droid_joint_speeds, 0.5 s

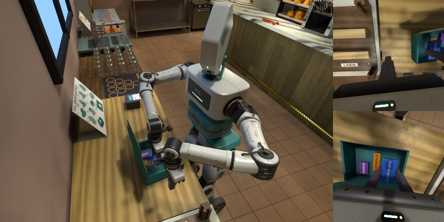R joints 95 -4 -104 77 -81 78 -99, 432 79 112, -1 -1 -100, 4 100 -1, 51. L joints 109 58 -106 103 -81 88 -138, 454 300 196, 0 0 -100, -3 -100 0, 0. Torso joints 367. Base. Camera 681 703 1008, -34 -69 -64, -90 44 0

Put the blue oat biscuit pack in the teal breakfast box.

[-0.02, -0.03, -0.01, -0.03, -0.01, -0.01, -0.01, 0.62, 0.00, 0.00, 0.00, 0.00, 0.00, 0.00, 0.00, 1.00, 0.000, 0.000, 0.000, 0.000]
